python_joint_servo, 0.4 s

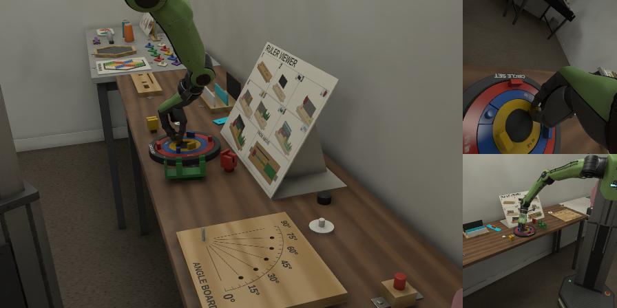R joints -57 64 53 42 44, 96 -629 38, 0 -14 -99, 95 32 -4, 4, tips 16 35 124, 24 53 125, 6 54 126, -10 35 65. Torso joints 823. Base. Camera -906 127 548, 65 -63 -42, -70 -71 -2
arm.servo_j([-0.999, 1.114, 0.925, 0.734, 0.765])
arm.gripper.move(0.004)
arm.move_thumb(0.016, 0.035, 0.124)
arm.move_index(0.024, 0.053, 0.125)
arm.move_middle(0.006, 0.054, 0.126)
arm.move_ring(-0.010, 0.035, 0.065)
torso.move(0.823)
base.move(0.000, 0.000, 0.000)

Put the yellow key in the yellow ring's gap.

arm.servo_j([-0.960, 1.083, 0.877, 0.780, 0.746])
arm.gripper.move(0.000)
arm.move_thumb(0.016, 0.040, 0.122)
arm.move_index(0.023, 0.050, 0.124)
arm.move_middle(0.006, 0.052, 0.125)
arm.move_ring(-0.009, 0.036, 0.064)
torso.move(0.819)
